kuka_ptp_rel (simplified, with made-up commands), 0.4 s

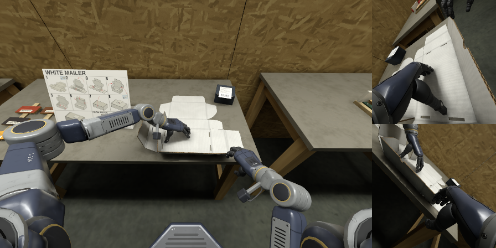R joints 11 -22 8 133 36 -65 -37, 372 -194 49, 32 10 -94, 90 30 33, 53, tips 15 13 124, 21 81 126, 4 81 125, -12 82 122, -27 84 109. L joints 32 78 -103 75 108 -42 -43, 528 45 15, 2 -4 -100, -28 96 -4, 96, tips 15 13 123, 21 -106 124, 4 -105 125, -13 -107 121, -28 -101 104. Torso joints 530. Base. Head 0 48. Camera 106 1 590, 67 0 -74, 0 -100 0

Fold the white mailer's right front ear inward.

R: PTP_REL {A1 -1.95, A2 11.63, A3 -3.36, A4 -5.93, A5 -7.67, A6 -4.69, A7 7.66}
R: GRIP(53.4)
L: PTP_REL {A1 -0.01, A2 -0.07, A3 0.03, A4 -0.11, A5 0.02, A6 -0.03, A7 -0.11}
L: SET_thumb({thumb_x 0.2, thumb_y -1.4, thumb_z 0.2})
SET_base({forward -0.1, left 0.0, turn_left 0.05})
